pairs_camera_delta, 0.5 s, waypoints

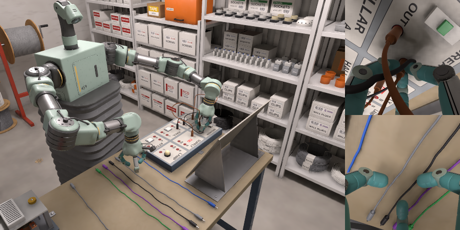R -169 233 1171, 1 86 51, -67 38 -63, 44, tips 0 -30 133, 26 15 133, -26 15 133. L 156 73 1415, -21 89 41, 90 1 44, 6, tips 0 10 145, 11 -7 146, -9 -6 146. Base. Camera 841, -1 -86 -50

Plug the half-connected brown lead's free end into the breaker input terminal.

R: position x=+1 y=+1 z=+0 rotation rx=+0.0 ry=-0.1 rz=+0.1 grip=+1 thumb thumb_x=+0 thumb_y=+0 thumb_z=+0 index index_x=+1 index_y=+0 index_z=+0 middle middle_x=+0 middle_y=+0 middle_z=-1 | L: position x=-1 y=+1 z=+3 rotation rx=+0.4 ry=+0.0 rz=+0.3 grip=-6 thumb thumb_x=+0 thumb_y=+1 thumb_z=-1 index index_x=-5 index_y=+3 index_z=-4 middle middle_x=+3 middle_y=+2 middle_z=-4 | base forward=+0 left=+0 turn_left=+0.0
